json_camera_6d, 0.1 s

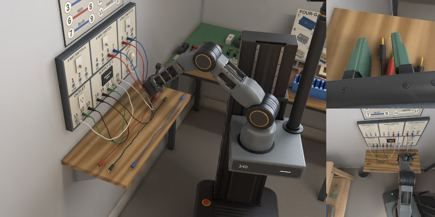R -41 -114 2020, 6 -9 99, 100 7 -5, 32. Base. Camera 1213, 3 -79 -62
{"arm": {"position": [-0.041, -0.114, 2.020], "rotation": [0.068, -0.993, -0.096, 0.996, 0.073, -0.050], "gripper": 0.032}, "base": [0.000, 0.000, 0.000]}

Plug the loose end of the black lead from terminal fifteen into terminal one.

{"arm": {"position": [-0.041, -0.113, 2.024], "rotation": [0.082, -0.992, -0.097, 0.994, 0.089, -0.071], "gripper": 0.017}, "base": [0.000, 0.000, 0.000]}
